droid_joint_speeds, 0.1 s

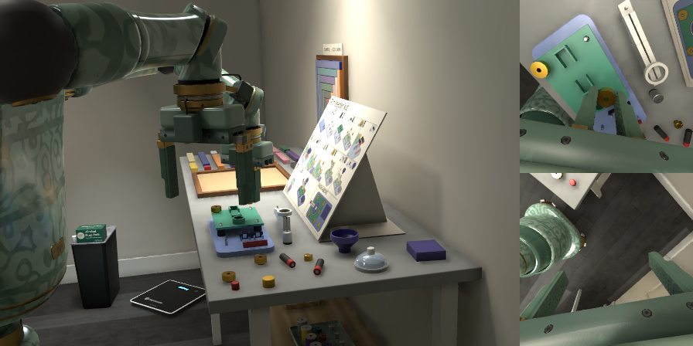R joints 112 43 -94 114 136 -110 43, 444 -173 216, 0 0 -100, 89 -46 0, 110. L joints 112 49 -120 105 116 -81 132, 486 263 90, 0 0 -100, 83 -56 0, 23. Torso joints 288. Base. Camera 533 -935 414, -2 97 -22, 100 0 -5

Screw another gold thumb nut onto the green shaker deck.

[-0.01, 0.01, 0.00, 0.00, 0.00, 0.00, -0.01, 0.00, 0.09, 0.39, -0.15, -0.11, 0.02, 0.02, 0.60, 1.00, 0.000, 0.000, 0.000, 0.00]
